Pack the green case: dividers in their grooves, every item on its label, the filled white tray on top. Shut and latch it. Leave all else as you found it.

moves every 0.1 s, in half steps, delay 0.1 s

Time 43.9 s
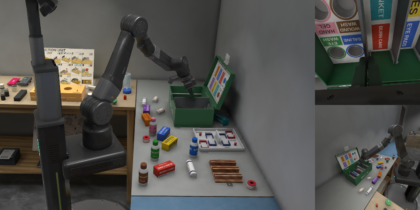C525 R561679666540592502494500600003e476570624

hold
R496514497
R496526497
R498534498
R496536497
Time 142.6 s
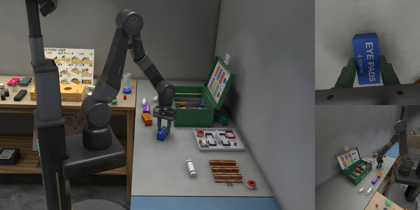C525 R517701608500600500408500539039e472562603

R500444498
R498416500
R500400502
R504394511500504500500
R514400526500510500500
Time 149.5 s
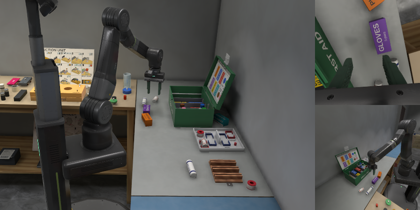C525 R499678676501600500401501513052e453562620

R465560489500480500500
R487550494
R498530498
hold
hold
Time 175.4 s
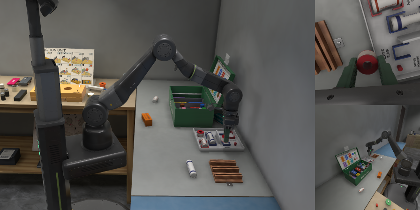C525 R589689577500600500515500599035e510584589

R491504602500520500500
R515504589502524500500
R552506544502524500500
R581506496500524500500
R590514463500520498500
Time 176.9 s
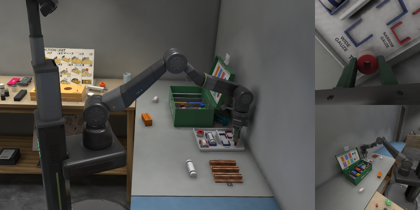C525 R609699593500600500545500590035e524602597

R498520500
R498518500
R498516502
R498510502
hold
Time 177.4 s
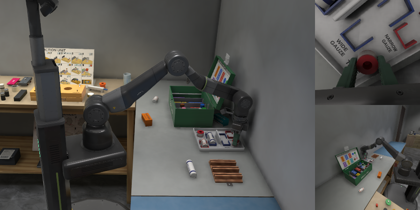C525 R609706593500600500545500590035e526604597

hold
R498498500500500500510
R498498500500500500509
hold
hold
R498484502
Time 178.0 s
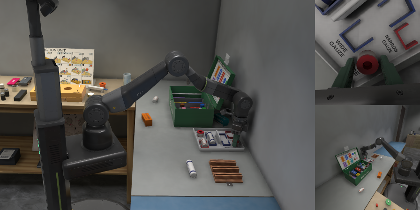C525 R609706593500600500545500590044e526605597

R498458502
R494430497
R487412492500504500500
R471420476500514500495
R444454451500526500500
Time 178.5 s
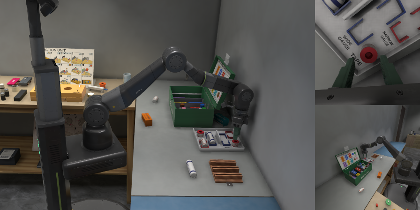C525 R607691592500600500547500588044e520595595

R427484435500532500500
R421498430500534500500
R419502430500536500500
R419504430500536500500
R419502430500536500500
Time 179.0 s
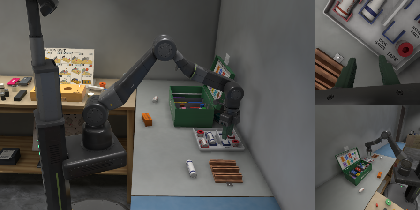C525 R588688574500600500571500570039e507581586

R419504430500536500500
R419504430500536502500
R419504430498536502500
R419502430498536500500
R419502430500536500500
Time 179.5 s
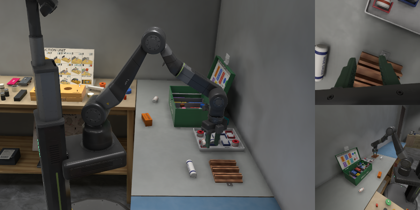C525 R569689556500600500589500546039e499574579

R421504432500536500500
R423504432500536500500
R435508444500528500500
R459518466500518502500
R480518485498508502500
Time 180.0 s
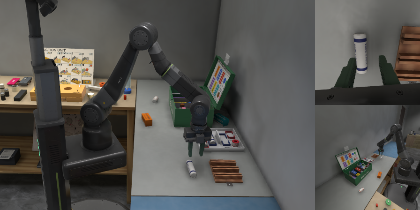C525 R548691538501600501599499514039e489569569

R493510495
hold
hold
hold
R500520502
R500540502
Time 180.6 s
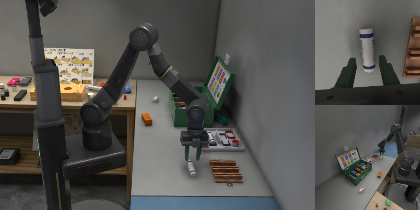C525 R547694536500600500599500512039e490569569

R500548502500502500500
R500544502
R500540502
R500534500
R498520500
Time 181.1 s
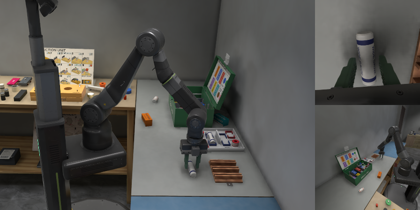C525 R547706537500600500599500511039e498576567

hold
hold
R498498502500500500477
hold
hold
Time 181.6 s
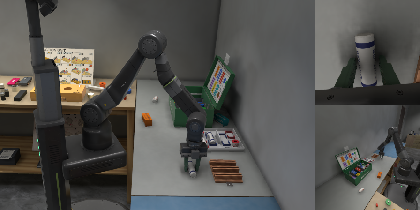C525 R547708536500600500599500511039e499576567

hold
hold
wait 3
R501470504
R506442511
R525436538
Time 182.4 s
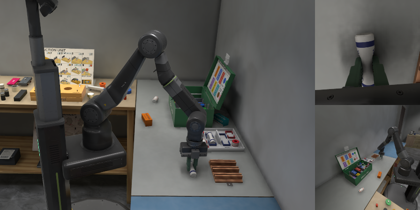C525 R548704537500600500599500511016e496573568

R543448565
R559464583500502500500
R564478590
R565484592
R565486592500502500500
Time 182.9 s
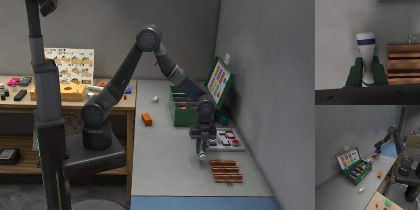C525 R560694553500600500599500510016e496572577

R565484592
R565486592502502498500
R565484592502502498500
R563484592
R565484592500502498500
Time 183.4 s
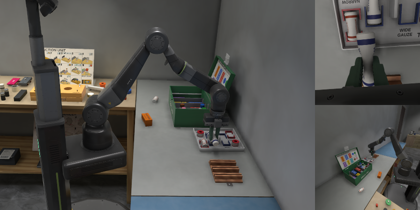C525 R580690581500600500600500508016e505579591

R563488592
R560502588500502500500
R553520577500502500500
R535536548
R513542520
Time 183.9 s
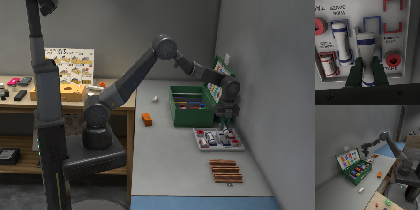C525 R595690602499600499600501507016e513588601

R499528504
hold
hold
hold
hold
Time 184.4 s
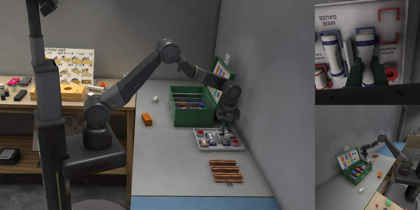C525 R596696604500600500600500506016e516592602

hold
R498512500
R498528502
R498536502
R498534502
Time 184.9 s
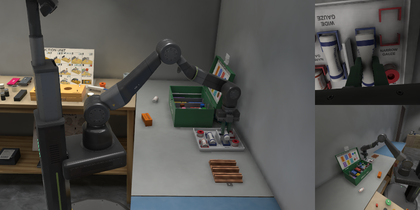C525 R596699604500600500600500506016e517593603

R498528500
R498522500500500500513
hold
hold
hold
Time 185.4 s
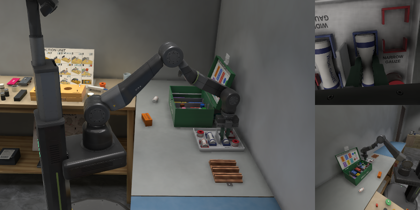C525 R596707604499600500600501507016e519596603

R498498500
hold
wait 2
R498474502
R499450504502500498500
R502440516514502500500
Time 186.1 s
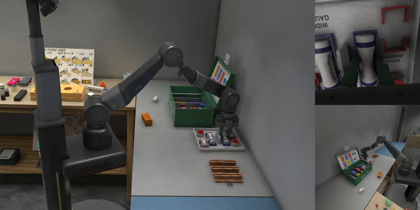C525 R597703604500600500600500507029e517594603

R506448529526502502540
R509466538532502503540
R508484540534502501540
R508492542536502501540
R508494544536502501535
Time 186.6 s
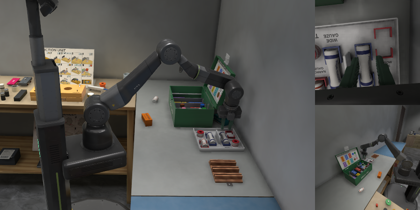C525 R598694612499598522600500505035e517592599

R510494544536502501500
R510496544536502501500
R509496548536500501500
R507496550536500501500
R507496552536502501500
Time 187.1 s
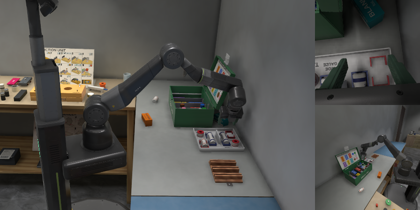C525 R601693624498585552600500504070e521596596

R504500555536502501500
R505504559534500501500
R503504559532500501500
R501504549526500500500
R501502536518500499500
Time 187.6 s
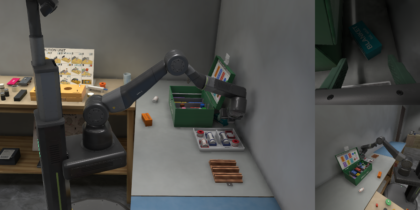C525 R603694639498564576600500503070e526603595

R499500520510500499500
hold
hold
hold
hold
R498510514
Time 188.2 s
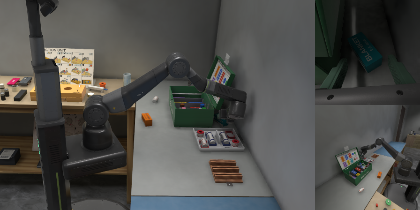C525 R604694644498557582600500503070e527606595

R498520528
R499528536
R499526532
R498526524
R498522516
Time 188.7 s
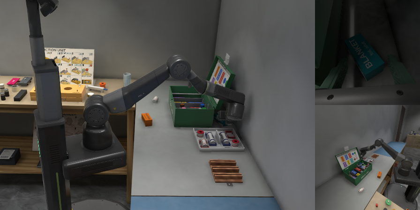C525 R604700651498557582600500503070e530611599

R489512506
R482502497500498500492
R483496491500496500500
R488498488500494500486
R488498486500494500500
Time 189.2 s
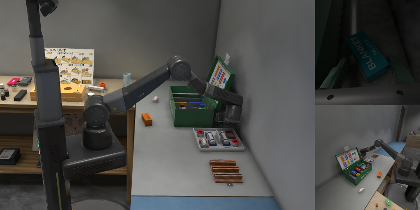C525 R601703651496557582600500504070e529610599

R486498486500494500480
R486498486500492500500
R488498486500492500500
R491498491
R495498495
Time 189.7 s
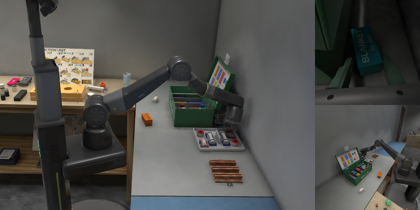C525 R599703648491557581599500511050e530610598

hold
hold
R499498508500496500500
R498498514500494500500
R498498516500494500500
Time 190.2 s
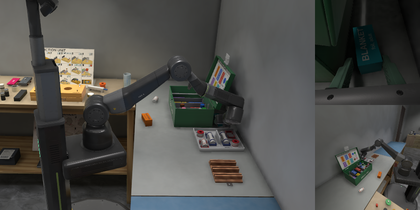C525 R598703647490557581599500512050e530611598

R496498514500494498500
hold
R497500504500498500500
hold
R498498502500500500487
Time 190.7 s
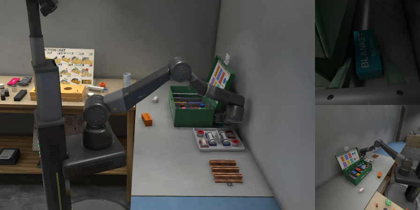C525 R598703650487557581599500516050e530612599

hold
R498498500
hold
hold
R498500500500500500497
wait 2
R499478480500504500500
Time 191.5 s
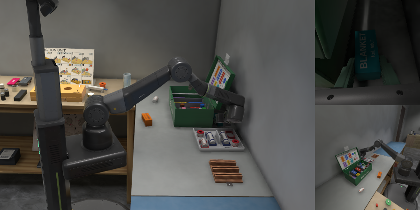C525 R598703650487557581599500516039e530612599

R500456458500508500500
R502438432
R499440413
R494452400
R485466397500494500500
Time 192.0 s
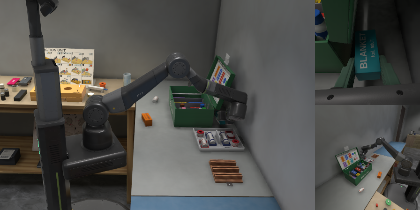C525 R599692637490557581599500513039e527605591

R457478407500480500500
R430486425500470500500
R409494456500464500500
R400500481498460500500
R398504495498458500500
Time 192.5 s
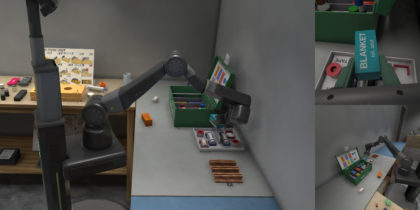C525 R586687615475557578595500530039e524599581

R397504499500458500500
R397506497500460500500
R397506497500460500500
R403514498500462502500
R415524498500466502500
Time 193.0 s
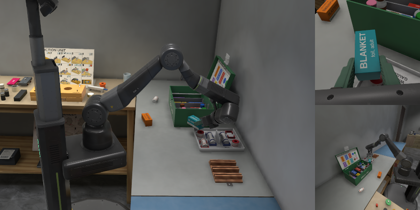C525 R559689613449558564578499562039e519593586

R439540499500476500500
R465550501500486500500
R486552500
R496544501498498500513
R498524502
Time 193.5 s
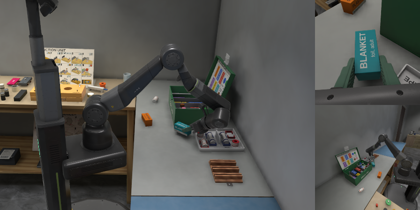C525 R546701612438557554565500576039e522597590

R498506502
hold
hold
hold
R496498501495500493500
R493496503488500486500
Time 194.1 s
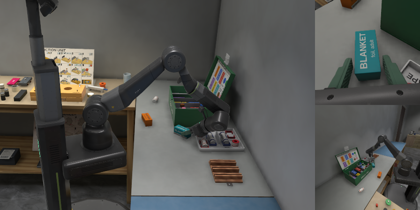C525 R546703612438558553565500576052e521596590

R493492505483500477500
R493492505478500472500
R493490505476500472500
R493490505476500472500
R493490503476498472500
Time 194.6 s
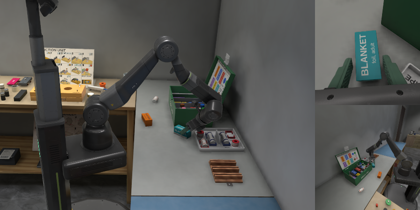C525 R545701613451576542565500576052e512586594

R493490503476498472500
R495490503476500472500
R495490503476500470500
R493488503476500470500
R493488503476500472500
